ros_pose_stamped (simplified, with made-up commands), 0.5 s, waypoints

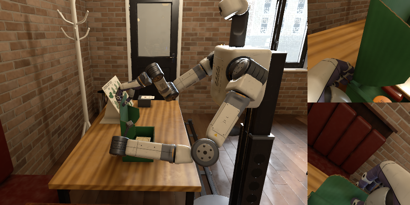R 595 55 1081, 31 0 -95, 95 0 31, 0, tips 15 41 123, 21 55 124, 4 56 124, -13 56 122, -27 59 110. L 566 132 865, -43 -58 -69, -84 54 7, 82, tips 15 1 124, 21 -95 125, 4 -95 125, -13 -96 122, -27 -93 108. Base. Camera 418 993 1413, 2 -94 -33, -100 -2 0
right_pose: {position: {x: 0.5951, y: 0.0549, z: 1.0805}, orientation: {x: 0.698, y: 0.699, z: 0.108, w: 0.112}}
right_gripper: {position: 0.0000}
right_thumb: {thumb_x: 0.0154, thumb_y: 0.0411, thumb_z: 0.1225}
right_index: {index_x: 0.0209, index_y: 0.0551, index_z: 0.1242}
right_middle: {middle_x: 0.0042, middle_y: 0.0560, middle_z: 0.1240}
right_ring: {ring_x: -0.0128, ring_y: 0.0561, ring_z: 0.1222}
right_little: {little_x: -0.0274, little_y: 0.0594, little_z: 0.1096}
left_pose: {position: {x: 0.5658, y: 0.1318, z: 0.8655}, orientation: {x: 0.450, y: -0.802, z: 0.161, w: 0.359}}
left_gripper: {position: 0.0817}
left_thumb: {thumb_x: 0.0146, thumb_y: 0.0015, thumb_z: 0.1240}
left_index: {index_x: 0.0209, index_y: -0.0953, index_z: 0.1253}
left_middle: {middle_x: 0.0040, middle_y: -0.0950, middle_z: 0.1252}
left_ring: {ring_x: -0.0125, ring_y: -0.0957, ring_z: 0.1215}
left_little: {little_x: -0.0266, little_y: -0.0929, little_z: 0.1077}
base: {forward: 0.0000, left: 0.0000, turn_left: 0.000}

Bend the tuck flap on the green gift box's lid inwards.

right_pose: {position: {x: 0.5893, y: 0.0541, z: 1.0804}, orientation: {x: 0.688, y: 0.691, z: 0.156, w: 0.157}}
right_thumb: {thumb_x: 0.0173, thumb_y: 0.0551, thumb_z: 0.1165}
right_index: {index_x: 0.0199, index_y: 0.0472, index_z: 0.1213}
right_middle: {middle_x: 0.0042, middle_y: 0.0532, middle_z: 0.1231}
right_ring: {ring_x: -0.0119, ring_y: 0.0517, ring_z: 0.1205}
right_little: {little_x: -0.0272, little_y: 0.0576, little_z: 0.1083}
left_pose: {position: {x: 0.5659, y: 0.1321, z: 0.8657}, orientation: {x: 0.450, y: -0.802, z: 0.161, w: 0.359}}
left_gripper: {position: 0.0815}
left_thumb: {thumb_x: 0.0147, thumb_y: 0.0009, thumb_z: 0.1240}
left_index: {index_x: 0.0218, index_y: -0.0947, index_z: 0.1254}
left_middle: {middle_x: 0.0041, middle_y: -0.0952, middle_z: 0.1252}
left_ring: {ring_x: -0.0125, ring_y: -0.0958, ring_z: 0.1215}
left_little: {little_x: -0.0276, little_y: -0.0959, little_z: 0.1063}
base: {forward: 0.0000, left: 0.0001, turn_left: 0.000}
